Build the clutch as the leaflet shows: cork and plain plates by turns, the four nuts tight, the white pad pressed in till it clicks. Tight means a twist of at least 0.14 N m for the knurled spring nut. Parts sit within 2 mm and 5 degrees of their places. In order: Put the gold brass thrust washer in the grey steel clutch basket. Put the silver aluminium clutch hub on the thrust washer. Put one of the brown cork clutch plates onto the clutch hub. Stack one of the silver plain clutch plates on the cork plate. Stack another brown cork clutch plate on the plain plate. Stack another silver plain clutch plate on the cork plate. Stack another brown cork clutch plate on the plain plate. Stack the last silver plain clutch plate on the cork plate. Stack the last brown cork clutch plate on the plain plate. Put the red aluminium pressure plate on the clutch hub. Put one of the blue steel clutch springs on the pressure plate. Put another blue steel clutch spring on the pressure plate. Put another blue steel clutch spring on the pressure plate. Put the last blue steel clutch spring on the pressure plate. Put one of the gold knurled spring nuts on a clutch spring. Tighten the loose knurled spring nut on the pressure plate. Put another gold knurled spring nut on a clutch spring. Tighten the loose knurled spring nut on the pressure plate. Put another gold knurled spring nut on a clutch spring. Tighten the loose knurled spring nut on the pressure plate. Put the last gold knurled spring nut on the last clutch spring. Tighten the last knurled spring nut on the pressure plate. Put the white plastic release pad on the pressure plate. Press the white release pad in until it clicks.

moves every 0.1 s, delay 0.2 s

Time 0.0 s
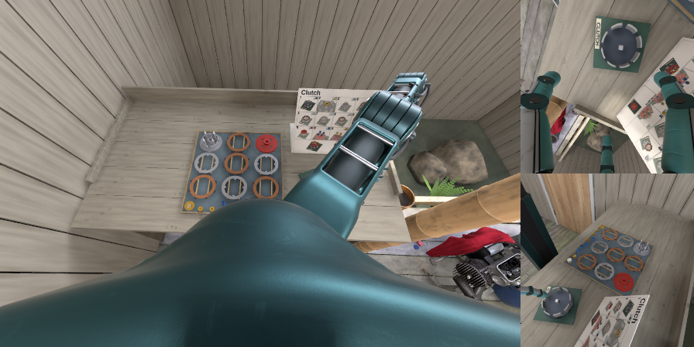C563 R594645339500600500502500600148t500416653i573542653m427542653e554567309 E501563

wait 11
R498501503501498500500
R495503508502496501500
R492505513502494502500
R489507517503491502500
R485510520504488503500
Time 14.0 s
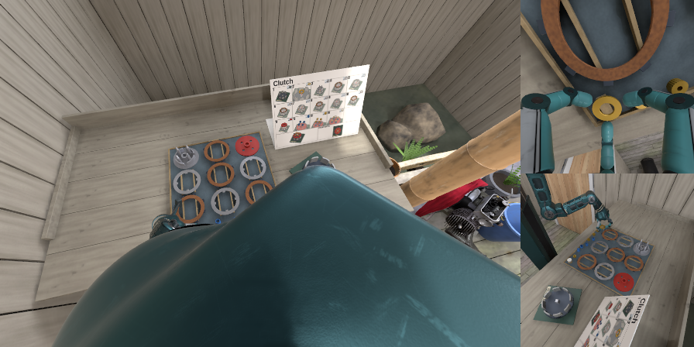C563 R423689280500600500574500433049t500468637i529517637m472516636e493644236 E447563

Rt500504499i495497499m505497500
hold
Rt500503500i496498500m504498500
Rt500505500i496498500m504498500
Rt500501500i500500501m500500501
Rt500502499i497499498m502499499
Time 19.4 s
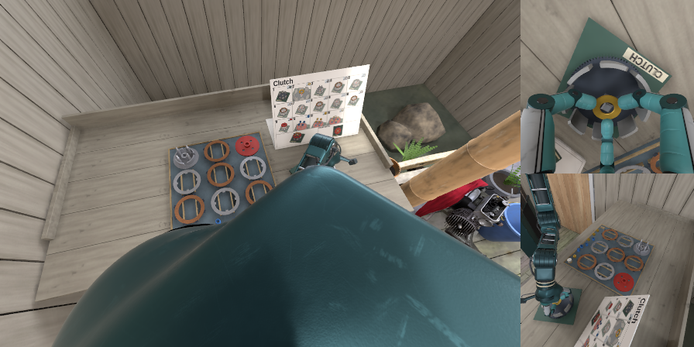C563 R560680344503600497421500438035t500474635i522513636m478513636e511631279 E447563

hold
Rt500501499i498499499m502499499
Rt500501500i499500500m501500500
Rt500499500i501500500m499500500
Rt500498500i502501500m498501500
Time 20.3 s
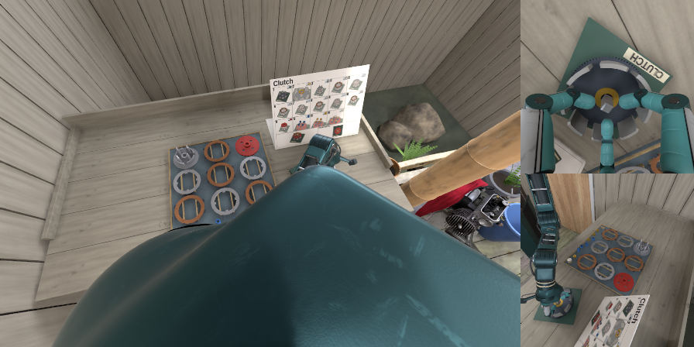C563 R560681344503600497421500438040t500471636i524514636m476514636e511631278 E447563

Ri501501500m498501500
Rm498501500
Rm498501501
Rm497501501
hold
R499496500t500497504i504503506m493504507
R499486500500500501500t500493510i507504512m486508515
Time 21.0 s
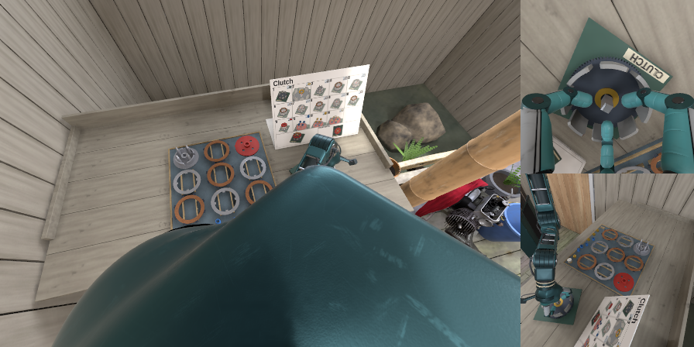C563 R560680344503600497421500438046t500468637i527516636m473515636e511631278 E447563

R498477500501499501500t500488514i510506513m483510516
R495473501501498501500t500485511i515509510m486508509
R486477501501496501500t500483505i516509505m489506502
R472485504501494501500t500487501i512507502
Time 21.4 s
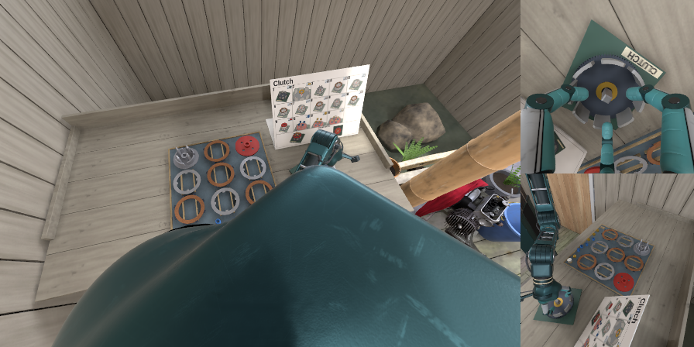C563 R560674344502600498422500437073t500458649i537521649m457525652e512631279 E447563

R460493506501493501500
R453496507501492501500t500496500
R449498507500492501500
R448499508500492500500
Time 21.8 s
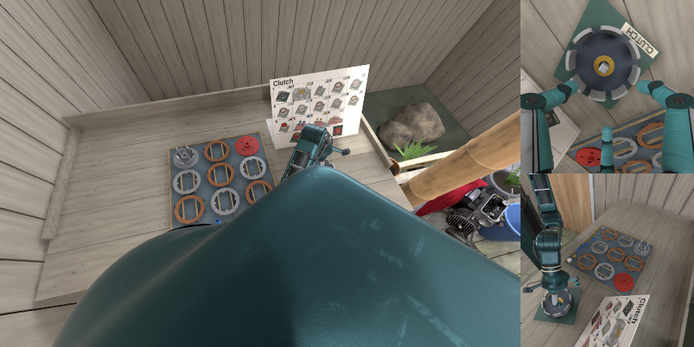C563 R546668346501600500428500431100t500442652i551529652m449529652e507632278 E447563

R448499508500491500500
R448499507499491501500
R448499508499491501500
R447498508500492501500
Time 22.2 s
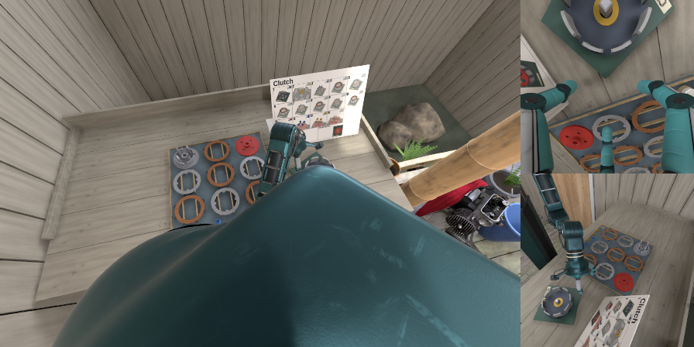C563 R523667349501600500438501422102t500441652i551529652m449529652e498635276 E447563

R447498508500492501500
R448498508500491500500
R448498508500491500500
R448499507500492501500
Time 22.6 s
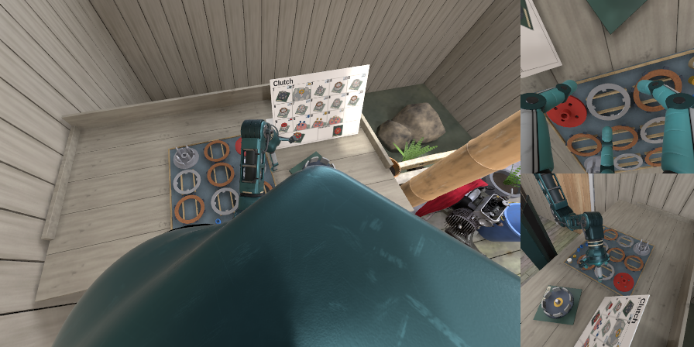C563 R501666353500600500448500414102t500441652i551529652m449529652e490635277 E447563

R448499507500491501500
R448498508500491501500
R448498508500491501500
R448499508500492500500
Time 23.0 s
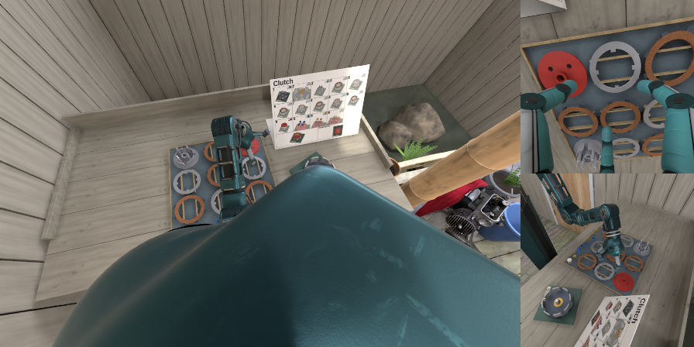C563 R478666356501600500460500408102t500441652i551529652m449529652e482634279 E447563

R448498508500492500500
R448498508500491501500
R448498507501491501500
R448498507501491501500
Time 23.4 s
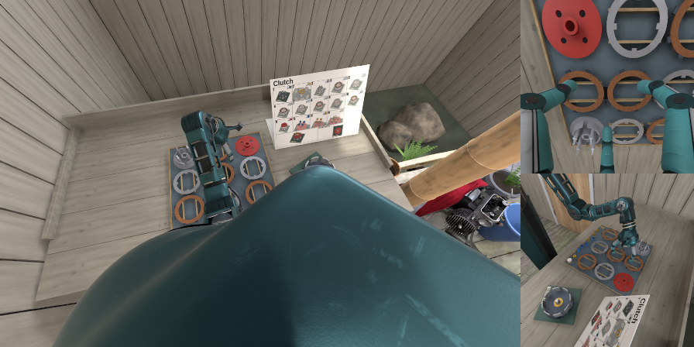C563 R455665359501600499472500404102t500441652i551529652m449529652e472630284 E447563

R448498508500491500500
R448498508500492500500
R450499507500492501500
R457502506500493501500
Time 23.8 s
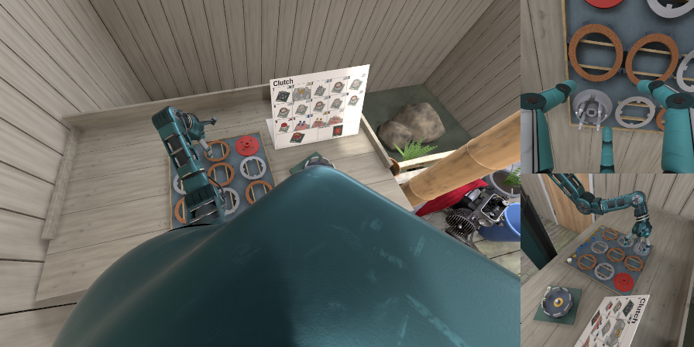C563 R432664363501600499486499401102t500441652i551529652m449529652e461623289 E447563

R467506505501494501500
R480511503501495501500
R490512501
R496507500
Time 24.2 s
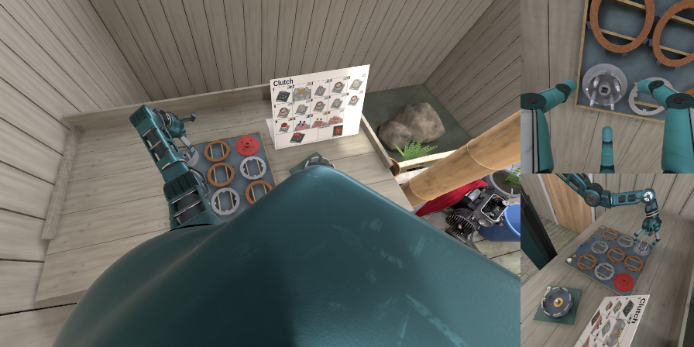C563 R415666365501600500496500400102t500441652i551529652m449529652e452614293 E447563

hold
hold
hold
R501507500
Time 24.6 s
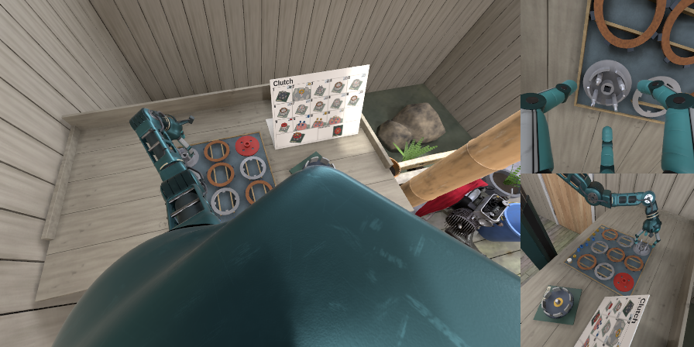C563 R413669365500600500497500400102t500441652i551529652m449529652e450613294 E447563

R501515500500499500500
R500518500
R500517500
R500517500
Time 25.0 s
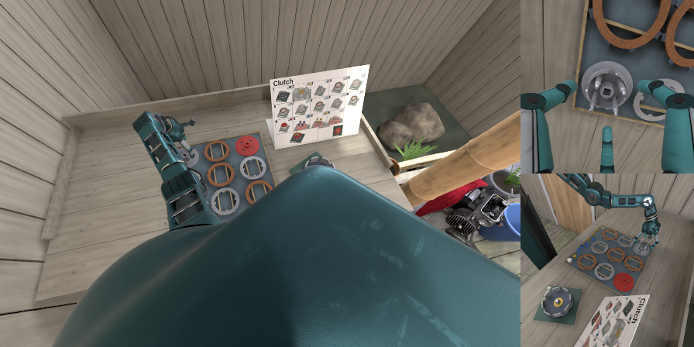C563 R414673365500600500498500400102t500441652i551529652m449529652e451613293 E447563

R500518499
R500516500
R500512500
R500507500
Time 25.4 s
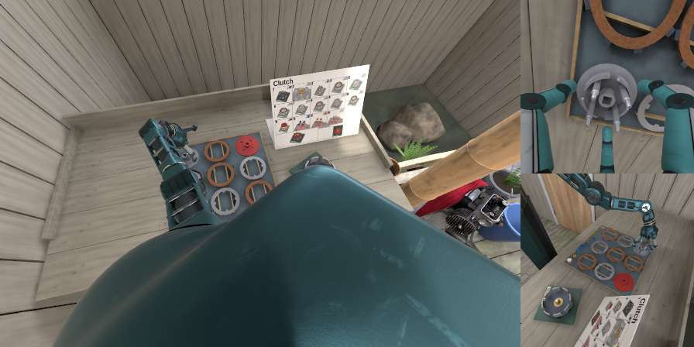C563 R414681365500600500498500400102t500441652i551529652m449529652e450613294 E447563

hold
hold
hold
Rt500504500i497499500m503498500
Rt500506500i496497500m505497500
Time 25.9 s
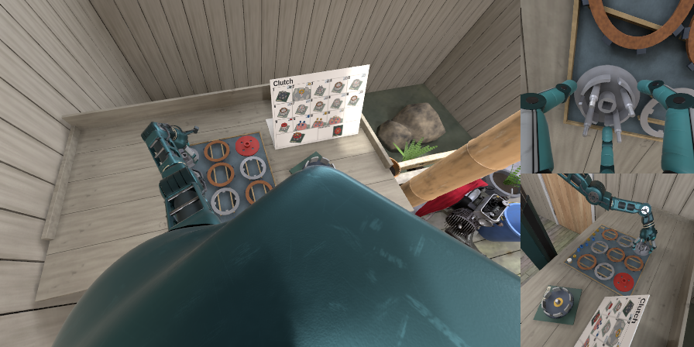C563 R414683365500600500498500400102t500441652i551529652m449529652e450612295 E447563

hold
Rt500503500i496497500m505497500
Rt500504500i496497500m504497500
Rt500504500i496497500m504497500
Rt500505500i496497500m504497500
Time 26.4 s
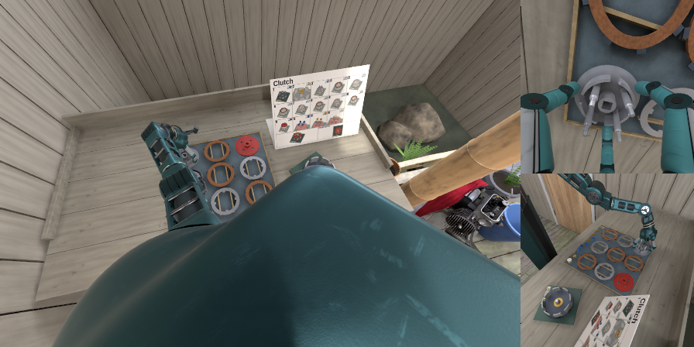C563 R414683365500600500498500400091t500447652i547527652m454527652e450612294 E447563

Rt500505500i496497500m500500501
Rt500501500i499499500m501499500
Rt500507499i491495499m510494499
Rt500513498i483490497m519489496
Rt500518496i477487494m524486494
R500498500t500518497
R500488500500501500500t500517497m522487495
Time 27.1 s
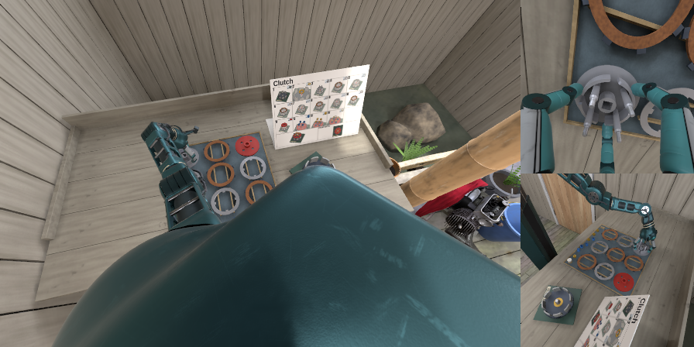C563 R414683365500600500498500400081t500451652i542524652m458524652e450612294 E447563

R500476500500502500500
R504470499500503500500
R510469498500505500500
R524478497500507500500
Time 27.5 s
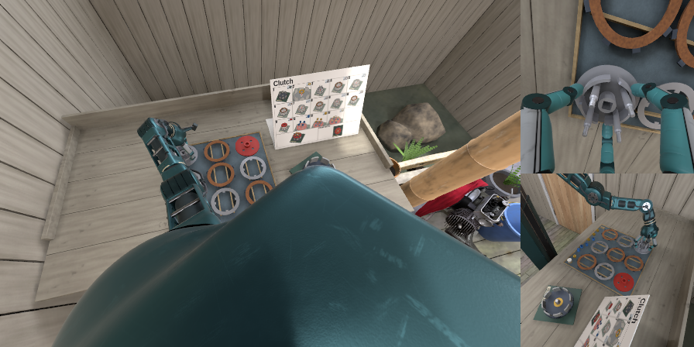C563 R414677365500600500496500400080t500452652i542524652m458524652e450613293 E447563

R537489495500509500500
R548497493500511500500
R553498492500511500500
R555499492499512499500
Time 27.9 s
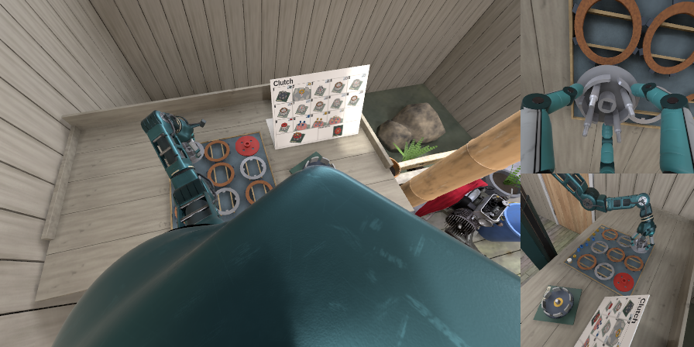C563 R426669363500600500484500401080t500452652i542524652m458524652e456619290 E447563

R554498492499512499500
R554499492500512500500
R555499492500512500500
R555499492499512499500
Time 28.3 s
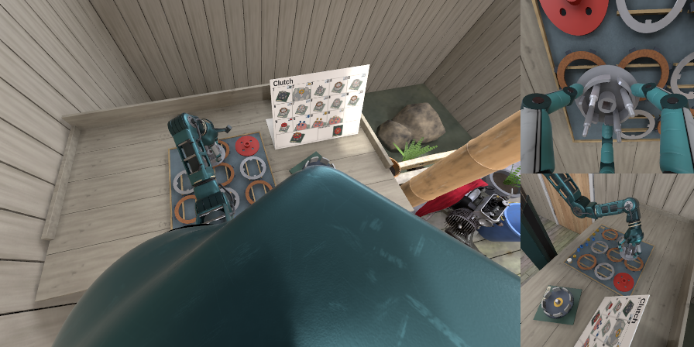C563 R450669360500600500467500406080t500452652i542524652m458524652e467628285 E447563

R555498492499512499500
R555498492500512499500
R554499492500512499500
R554499492500512500500
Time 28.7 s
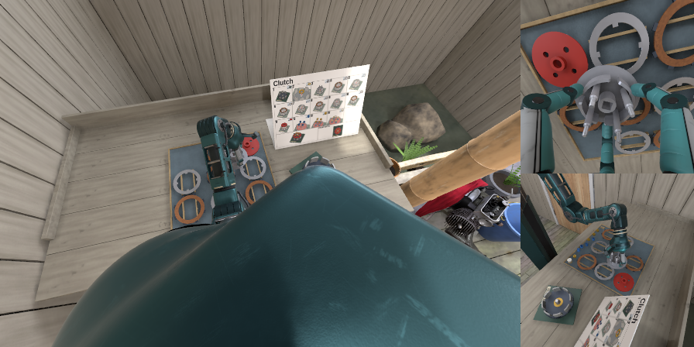C563 R474669356500600500450500413080t500452652i542524652m458524652e477632281 E447563

R554498492500511500500
R554499492500511499500
R554499492500512499500
R554498492500512499500
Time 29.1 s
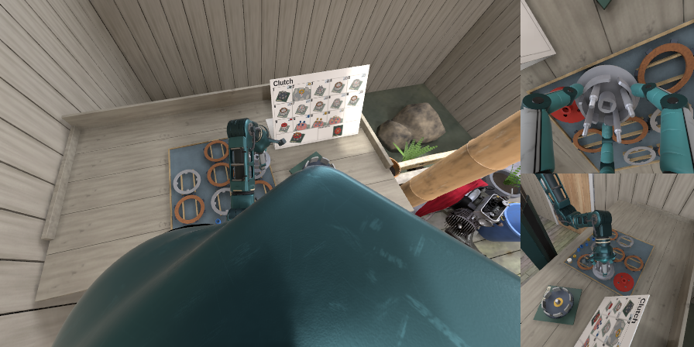C563 R497668353499600500436500423080t500452652i542524652m458524652e486635278 E447563

R555498492500512500500
R555498492500512500500
R554498492500512499500
R554498492500512499500
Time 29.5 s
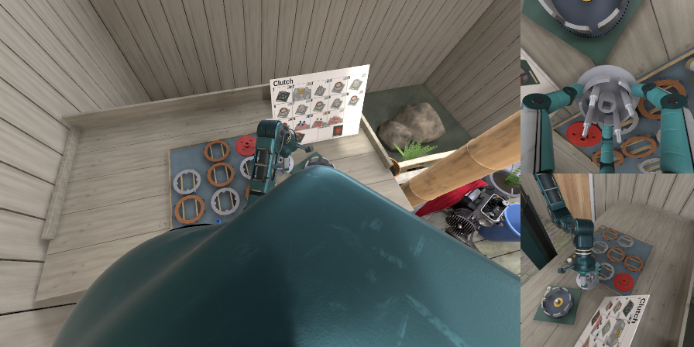C563 R521668349499600500423499436080t500452652i542524652m458524652e495635278 E447563

R554498492500512499500i478489495m522487494
R553499492500511499500
R549498493500511500500
R538498494500509500500
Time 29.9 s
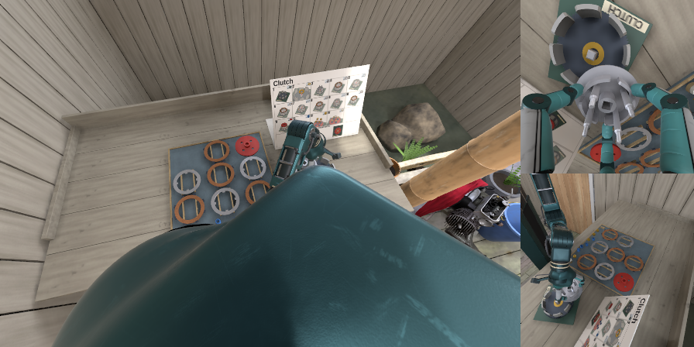C563 R545668346500600500413500451080t500452652i542524652m458524652e504632280 E447563

R527498496500506499500
R513499497
R503499499
hold
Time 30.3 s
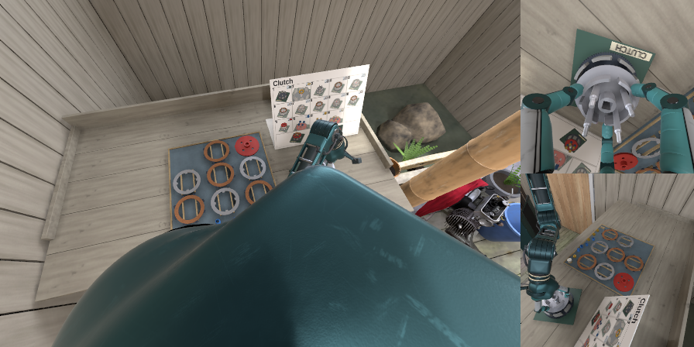C563 R560668344499600500408499462080t500452652i542524652m458524652e512628282 E447563

hold
hold
R500505500
R500510500
